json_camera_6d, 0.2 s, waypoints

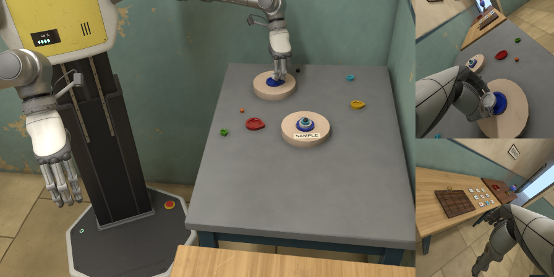R -284 81 972, 9 75 65, 30 60 -74, 104, tips 9 -10 133, 25 112 135, 7 113 135, -11 113 131. L 245 -230 1639, 10 75 65, -14 -64 76, 32, tips 14 -25 134, 26 -74 135, 7 -72 135, -11 -47 60. Base. Camera 984, -9 -75 -65
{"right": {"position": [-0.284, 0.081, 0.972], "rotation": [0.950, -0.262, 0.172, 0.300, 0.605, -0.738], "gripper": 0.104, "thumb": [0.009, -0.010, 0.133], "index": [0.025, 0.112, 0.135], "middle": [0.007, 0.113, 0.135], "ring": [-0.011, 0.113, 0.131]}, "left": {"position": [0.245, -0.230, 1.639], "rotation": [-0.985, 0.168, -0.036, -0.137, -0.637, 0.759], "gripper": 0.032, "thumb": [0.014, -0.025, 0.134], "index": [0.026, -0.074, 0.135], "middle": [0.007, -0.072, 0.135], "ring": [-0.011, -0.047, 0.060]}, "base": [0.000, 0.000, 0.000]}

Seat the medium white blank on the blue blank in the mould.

{"right": {"position": [-0.284, 0.081, 0.971], "rotation": [0.950, -0.263, 0.171, 0.300, 0.604, -0.738], "gripper": 0.104, "thumb": [0.009, -0.010, 0.133], "index": [0.025, 0.112, 0.135], "middle": [0.007, 0.113, 0.135], "ring": [-0.011, 0.113, 0.131]}, "left": {"position": [0.236, -0.221, 1.649], "rotation": [-0.994, 0.109, 0.014, -0.060, -0.647, 0.760], "gripper": 0.017, "thumb": [0.014, -0.037, 0.132], "index": [0.025, -0.068, 0.134], "middle": [0.007, -0.068, 0.134], "ring": [-0.011, -0.046, 0.060]}, "base": [0.000, 0.000, -0.001]}
